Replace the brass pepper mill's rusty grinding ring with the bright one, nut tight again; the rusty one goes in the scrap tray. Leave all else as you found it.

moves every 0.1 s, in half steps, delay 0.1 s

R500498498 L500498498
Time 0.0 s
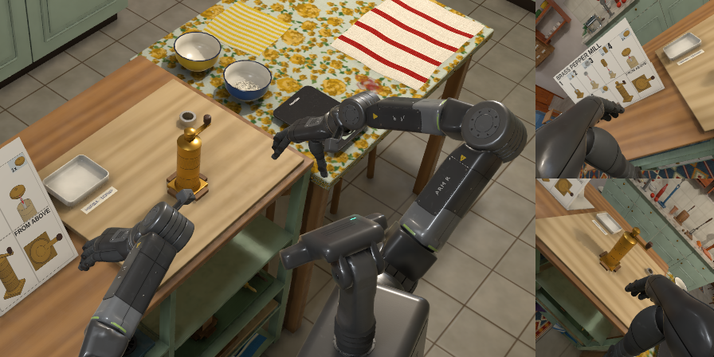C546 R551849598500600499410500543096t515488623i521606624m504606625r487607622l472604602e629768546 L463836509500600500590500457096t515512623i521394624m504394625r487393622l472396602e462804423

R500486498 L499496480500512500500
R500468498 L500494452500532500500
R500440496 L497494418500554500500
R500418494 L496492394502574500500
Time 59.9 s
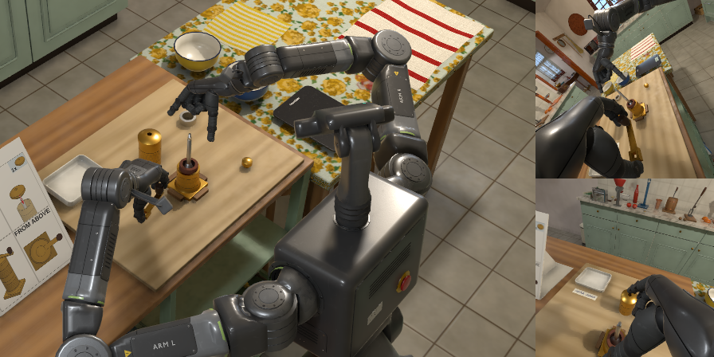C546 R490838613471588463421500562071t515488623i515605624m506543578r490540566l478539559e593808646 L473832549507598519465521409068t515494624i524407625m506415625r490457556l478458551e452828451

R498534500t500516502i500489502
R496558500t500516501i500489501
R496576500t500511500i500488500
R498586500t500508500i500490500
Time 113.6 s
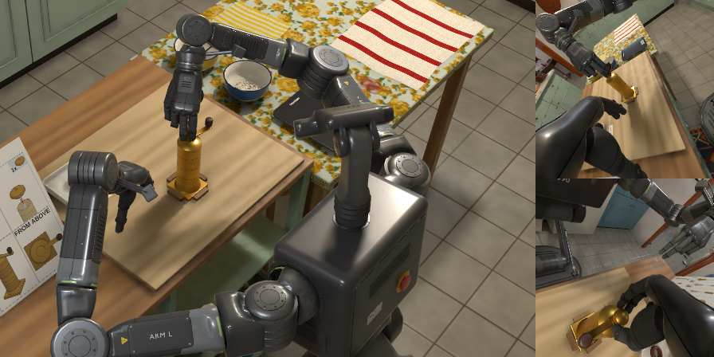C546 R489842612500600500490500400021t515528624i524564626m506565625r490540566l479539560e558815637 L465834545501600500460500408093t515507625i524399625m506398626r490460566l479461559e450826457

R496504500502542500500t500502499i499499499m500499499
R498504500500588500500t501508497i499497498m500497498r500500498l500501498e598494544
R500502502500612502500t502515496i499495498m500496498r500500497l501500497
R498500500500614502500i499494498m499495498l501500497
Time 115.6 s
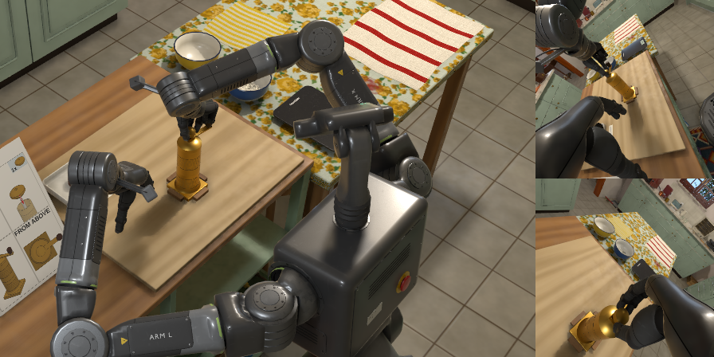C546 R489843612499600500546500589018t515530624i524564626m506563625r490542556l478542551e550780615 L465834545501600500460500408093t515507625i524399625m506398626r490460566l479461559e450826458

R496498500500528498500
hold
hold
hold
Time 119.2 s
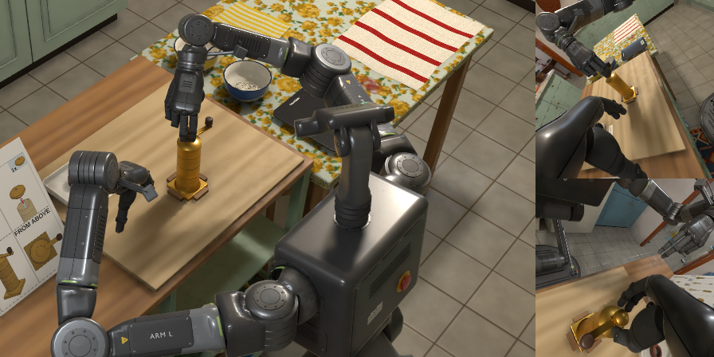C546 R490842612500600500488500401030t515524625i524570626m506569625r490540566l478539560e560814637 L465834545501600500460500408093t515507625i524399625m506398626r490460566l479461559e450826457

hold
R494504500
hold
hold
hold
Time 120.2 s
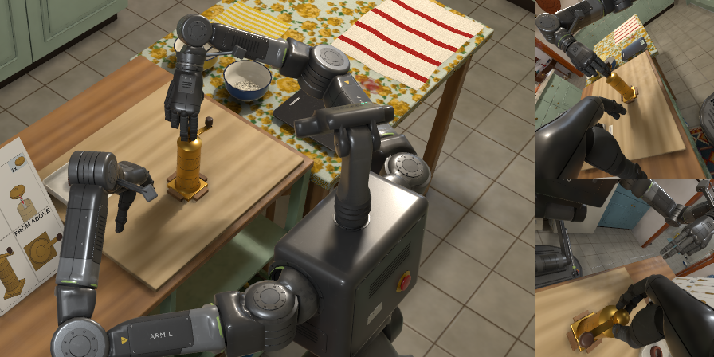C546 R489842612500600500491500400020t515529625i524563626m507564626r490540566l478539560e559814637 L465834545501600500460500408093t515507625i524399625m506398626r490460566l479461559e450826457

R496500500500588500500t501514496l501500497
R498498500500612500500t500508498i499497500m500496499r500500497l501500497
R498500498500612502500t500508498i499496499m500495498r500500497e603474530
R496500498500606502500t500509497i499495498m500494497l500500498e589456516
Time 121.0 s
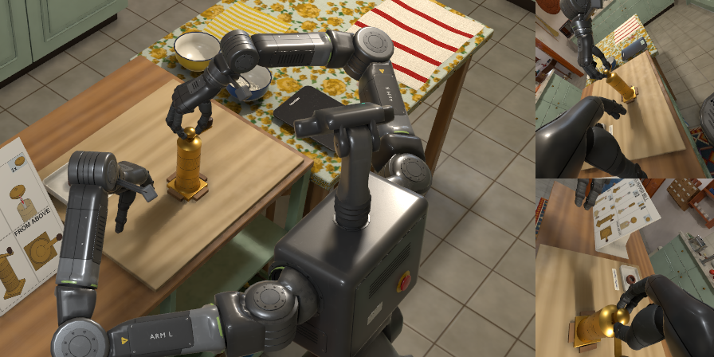C546 R490843612501600500403501477019t515530624i524564625m507565625r490540559l479539554e583804644 L465834545501600500460500408093t515507625i524399625m506398626r490460566l479461559e450826457

R496498498498598500500r500501498
R496498500500600502500e473448473
R496498498500606502500r499501499l500501499
R496498498500612500500e438444453
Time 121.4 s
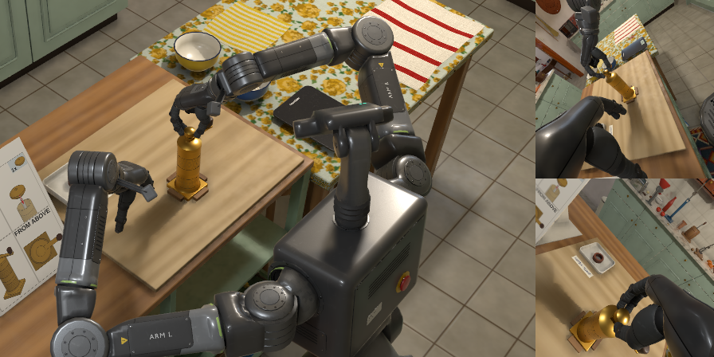C546 R490843612501600500411501545019t514531624i524564625m507565625r490541557l479540552e579794639 L465834545501600500460500408093t515507625i524399625m506398626r490460566l479461559e450826458

R494498500500614500500e428450443
R494498500500616500500t502511497r500502499l500501500e423456435
R496498500500618500500
R496498500500618498500e433470431
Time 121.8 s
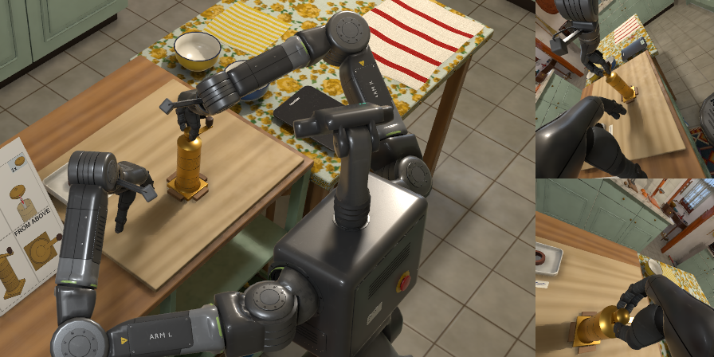C546 R489843612500600499470500596019t514531624i524564625m507565625r490542556l478541551e562784627 L465834545501600500460500408093t515507625i524399625m506398626r490460566l479461559e450826458

R496500500500616498500
R496498498500612498500e447488440
R498500498500578498500
R498498498502534500500e495488484
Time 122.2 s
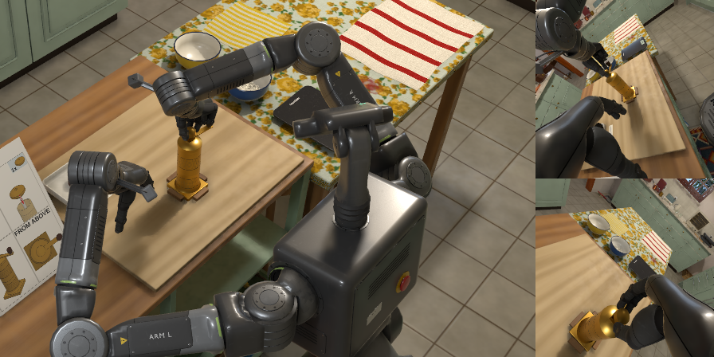C546 R489843612500600500551500586019t515531624i524564625m507565625r490543556l478542551e547782613 L465834545501600500460500408093t515507625i524399625m506398626r490460566l479461559e450826458

hold
Rt501508497i499497499m499495498
hold
Rt501508498
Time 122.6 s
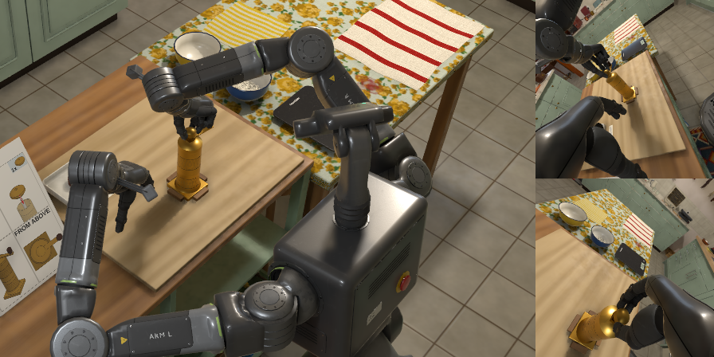C546 R489843612500600500564500577019t515530624i524564625m506565625r490543556l478542551e545781610 L465834545501600500460500408093t515507625i524399625m506398626r490460566l479461559e450826458

hold
R496498500
R498496500
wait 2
R496498500
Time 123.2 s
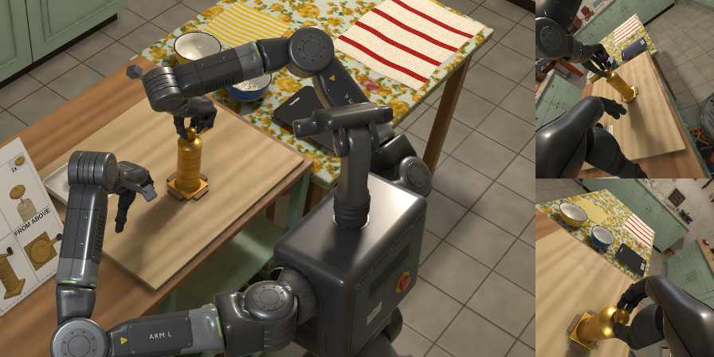C546 R489842612500600500563500577020t515530624i523564625m506565625r490543556l478542551e545781610 L465834545501600500460500408093t515507625i524399625m506398626r490460566l479461559e450826458

hold
R496498500500502500500t500505498i500498499m500497499
R496498500500504500500t500501500i500499500m500499500
R496498498500488498500t500499500i500501500m500501500
R496500498500444498500t500499500i500502500m500502500
R496502498498406500500t500498500i500502500m500503500e568470541
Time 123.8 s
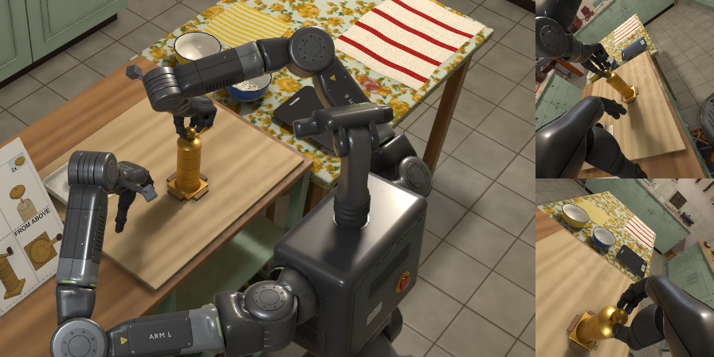C546 R489842612500600500562500579022t515529624i524565625m506565625r490543556l478542551e545781610 L465834545501600500460500408093t515507625i524399625m506398626r490460566l479461559e450826458

R498502500498388500500t500497500i500502500m500503500
R498502500500386500500i500502500
R498502500500384500500t500497500i500501500r500498502l500499502e601500568
R496500498500386500500i500501500r500499503l500499503
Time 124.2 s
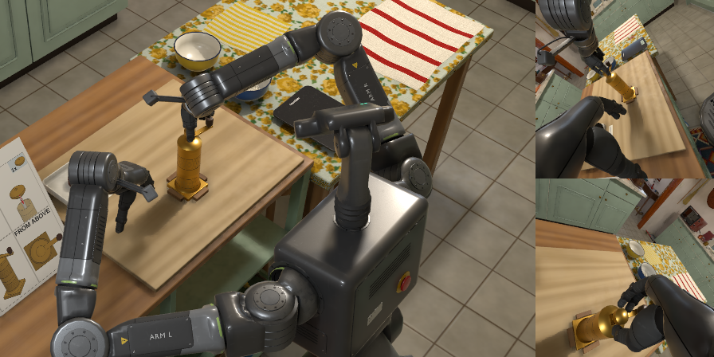C546 R489842612500600500482500598028t515526624i524568625m506569625r490543556l478542551e558777620 L465834545501600500460500408093t515507625i524399625m506398626r490460566l479461559e450826458

R498500498500386500500r500498507l501498505
R498502500500390500500r500500504l501499503e599546568
R498502502500394500500r500499503l500500502
R496502502500400500500r500500502l501499503
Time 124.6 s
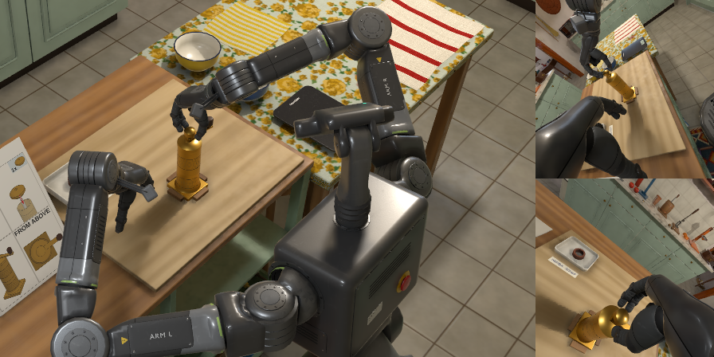C546 R490842612500600500416500554029t515524624i524569625m506569625r490542562l478540556e576783633 L465834545501600500460500408093t515507625i524399625m506398626r490460566l479461559e450826458

R496502502498404500500
R496502502498408498500m501501500r500500502l501499503
R496504502498408498500r500500502e513586533
R494504502498404500500l500500501e487604529
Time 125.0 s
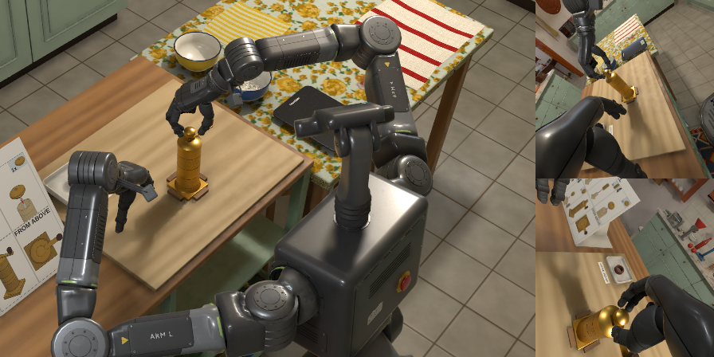C546 R490842612501600501401501487030t515524624i524569625m506569625r490541564l479539559e584795641 L465834545501600500460500408093t515507625i524399625m506398626r490460566l479461559e450826457

R496504504498402498500r500499501e467604517
R496502502500394498500r500499501
R496504500500388498500
R494502500500384500500e421514473
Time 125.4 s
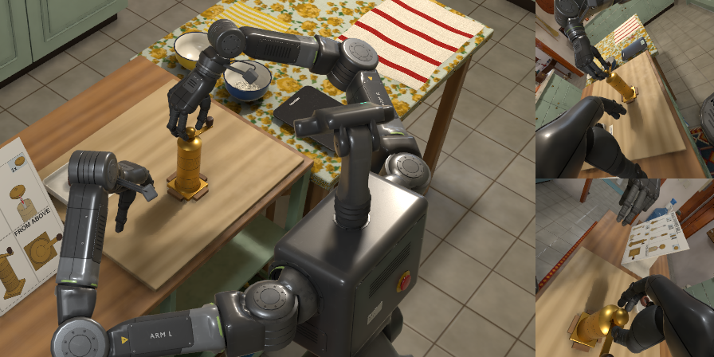C546 R490842612501600500427501431030t515524624i524569625m507570625r490540566l479539559e575814644 L465834545501600500460500408093t515507625i524399625m506398626r490460566l479461559e450826457

R494502498498398500500e433496471
R496502498500440498500
R496502500502480498500
hold
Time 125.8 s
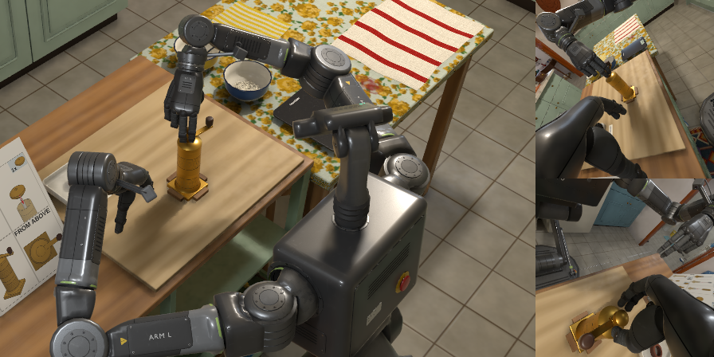C546 R489842612500600500487500401030t515524624i524569625m507570625r490540566l479539560e560815638 L465834545501600500460500408093t515507625i524399625m506398626r490460566l479461559e450826458

hold
R496502500
hold
R496502500
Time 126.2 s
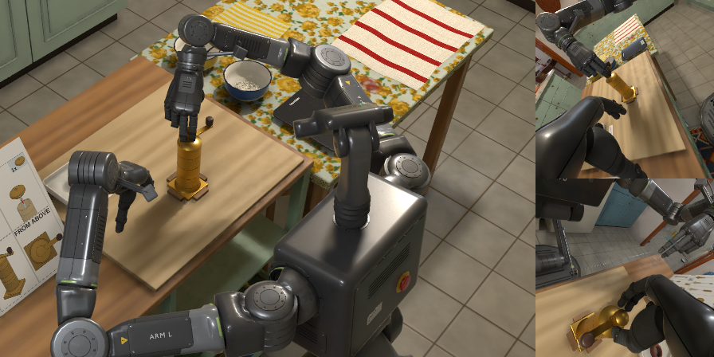C546 R489842612500600500488500401030t515524624i524569625m507570625r490540566l479539560e559815637 L465834545501600500460500408093t515507625i524399625m506398626r490460566l479461559e450826458

R496504500
hold
hold
hold
R496502502500496498500t500504500i500497500m500496500
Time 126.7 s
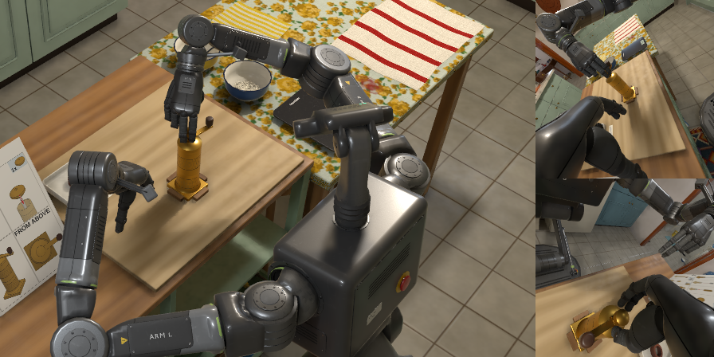C546 R489842612500600500487500401030t515524624i524569625m507570625r490540566l479539560e559815637 L465834545501600500460500408093t515507625i524399625m506398626r490460566l479461559e450826458

R496502502500494498500t500509500i500491500m500491500
R494502500500494500500t500502500i500499500m500499500
R496500500500500500500t500506498i499498499m499498499r500500499l500500499
R496500500500542500500t501511497i499497499m499496498r500500497l500500497
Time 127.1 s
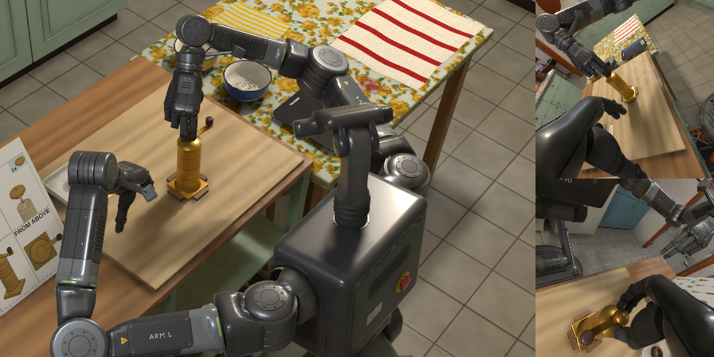C546 R489843612500600500491500400023t515528625i524565625m507566625r490540566l479539559e558815637 L465834545501600500460500408093t515507625i524399625m506398626r490460566l479461559e450826458

R496500500500588500500t501514496i499494499m499494498l501500497e596498542
R498500500500612502500t501510498i500495499m500496499r500500497
R500500498500614502500t502511497i499494498r500500497l501501497
R498500496500608502500t503511497i499493498m500495498e591462518
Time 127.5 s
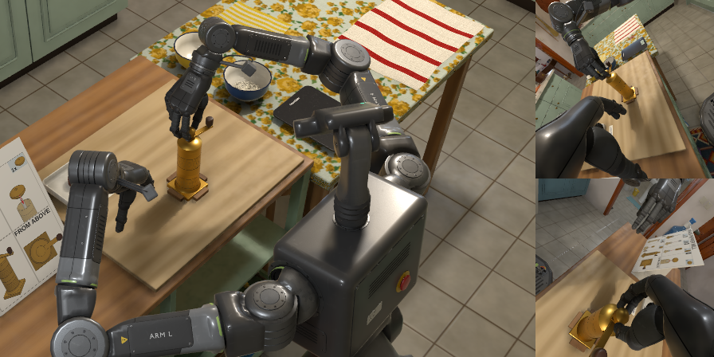C546 R489843613501600501435501424019t514531624i524565625m506564625r490540562l479539556e571814642 L465834545501600500460500408093t515507625i524399625m506398626r490460566l479461559e450826458

R496500496498598502500t503512497i499492498m500494498r500500497
R496498498498598502500t504513497r500501497l500500498e552448500
R496498498500598502500
R496498496502598500500r500501497l500500498
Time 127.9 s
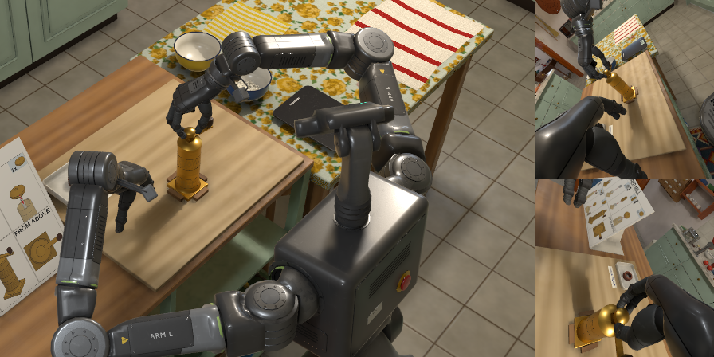C546 R490843612501600500401501486018t514531624i524564625m506564625r490541559l479540553e583806644 L465834545501600500460500408093t515507625i524399625m506398626r490460566l479461559e450826457

R496500496500600500500e487444479
R494498498500606502500
R494498498502610500500t505512496r499501499l500501499
R494498498502612500500e432450453
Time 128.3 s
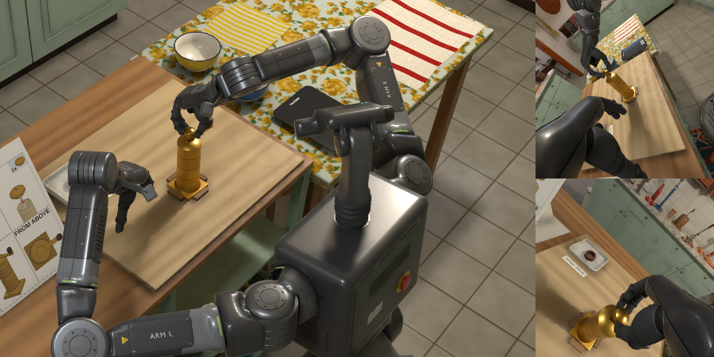C546 R490843612500600499417501556018t514531624i524564625m506564625r490541557l479540552e578795639 L465834545501600500460500408093t515507625i524399625m506398626r490460566l479461559e450826457

R494500498502616500500e425444439
R494498498502618500500
R494498500502616498500e427464433
R494500500502618498500e435456421
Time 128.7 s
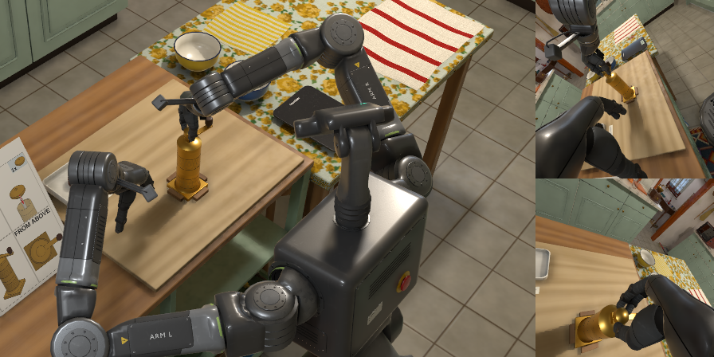C546 R489843612500600499485501599018t515531624i524564625m506564625r490542556l478541551e561786628 L465834545501600500460500408093t515507625i524399625m506398626r490460566l479461559e450826458

R494498500502616498500e441470426
R494498500502608498500
R494498500500570498500
hold
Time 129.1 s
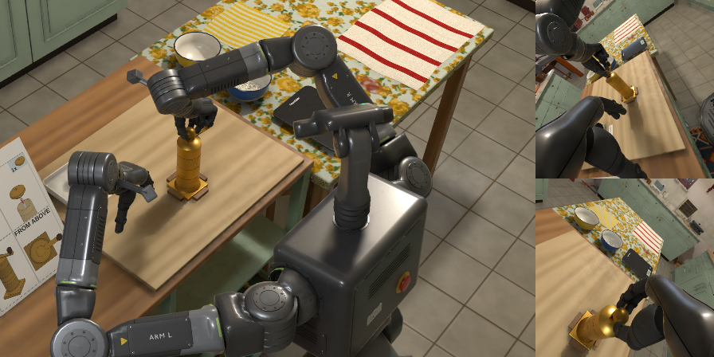C546 R489843612500600500559500581018t515531624i524564625m506564625r490542556l478541551e546782613 L465834545501600500460500408093t515507625i524399625m506398626r490460566l479461559e450826458

hold
R496498500502500500500t504510498i498493498m500496499r500501499l500501500
Rt503508498i498494498m500497499
hold
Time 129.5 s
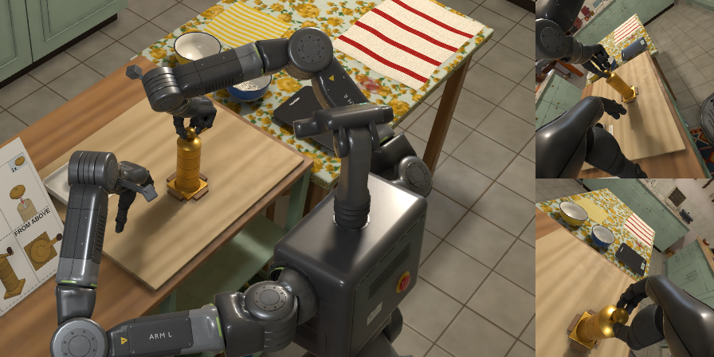C546 R489843612500600500563500577019t515530624i524564625m506564625r490542556l478542551e544783612 L465834545501600500460500408093t515507625i524399625m506398626r490460566l479461559e450826458

R496500500500502498500t502505499i499497499m500498499e510488502
R496500500500506498500t500501500i501500500m500500499r500499500l500499500e512484497
R496498500500482500500t500499500i501501500m500501500e524470499
R496500500500434500500t500499500i500501500m500502500
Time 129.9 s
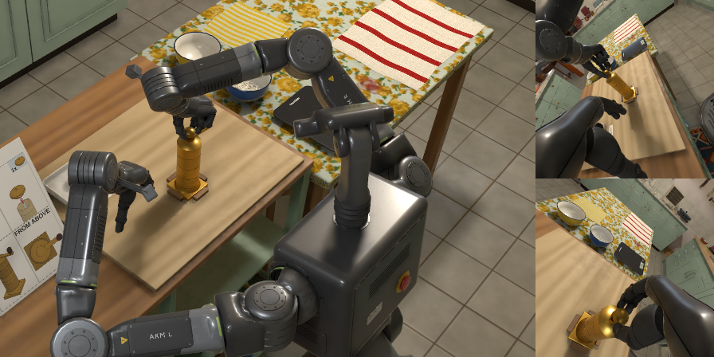C546 R489843612500600500564500577021t515529624i524565625m506564625r490542556l478541551e544782611 L465834545501600500460500408093t515507625i524399625m506398626r490460566l479461559e450826458

R498500500500398500500t500498500i500502500m500502500e574462539
R498502500500386500500t500498500i500503500m500503500
R498500498500386500500t500497500
R498500498500386500500r500500503l501500501
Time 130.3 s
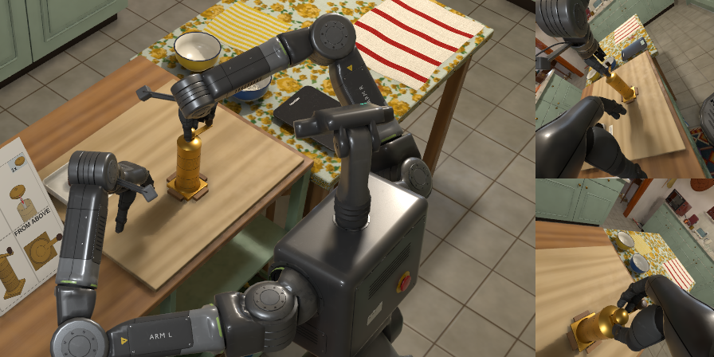C546 R489843612500600500498500600026t515527624i524568625m506568625r490542556l478541551e555777616 L465834545501600500460501408093t515507625i524399625m506398626r490460566l479461559e450826458

R496500500500386500500t500498500m500501500r500499503l501499503
R498502500500386498500r500499507l501498504
R498502500500390498500l501499505e597548566
R498502500500396500500i499500500r500500503
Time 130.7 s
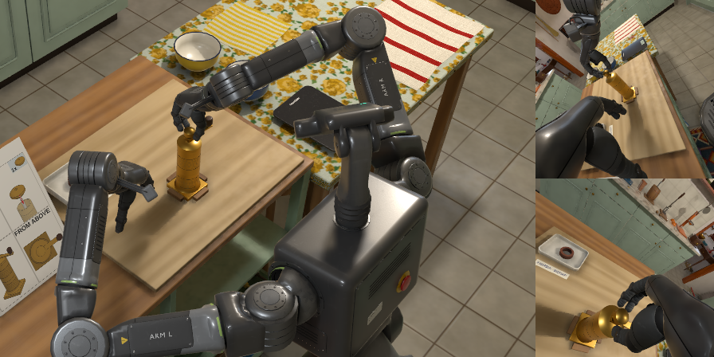C546 R490842612501600500425501566029t515525624i524569625m506569625r490540561l478539554e573782631 L465834545501600500460500408093t515507625i524399625m506398626r490460566l479461559e450826458

R496502502498400500500r500500502l500500502
R496504502498404500500r500500502l500500502
R496502504498410500500
R496502504498410500500r500500502l500500502e509580530
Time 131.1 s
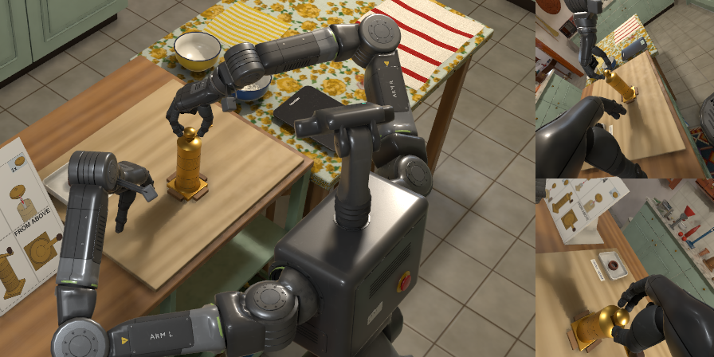C546 R490842612501600501400500509029t515525624i523569625m506569625r490540564l478539557e584793640 L465834545501600500460500408093t515507625i524399625m506398626r490460566l479461559e450826457

R494502502498406498500e489600526
R496506504500402498500e467596515
R496504502500394498500
R496504500500388498500l501500500
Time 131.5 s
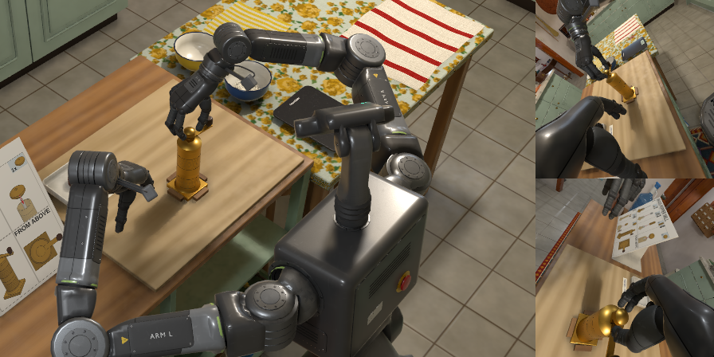C546 R490842613500600500422501437029t515525624i523569625m506569625r490540566l478539559e579811644 L465834545501600500460500408093t515507625i524399625m506398626r490460566l479461559e450826457

R494500498500384498500e419512471
R496502498500400500500e431496471
R496500498500444500500
hold
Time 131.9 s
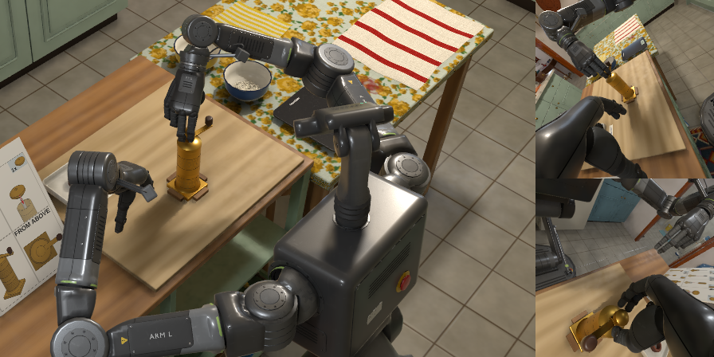C546 R489842612499600500485500401029t515525624i523569625m506569625r490540566l479539559e562815638 L465834545501600500460500408093t515507625i524399625m506398626r490460566l479461559e450826457

hold
hold
R494504500500498498500t500501500i500498500m500499500
R494504500500494498500t500507500i500493500m500493500
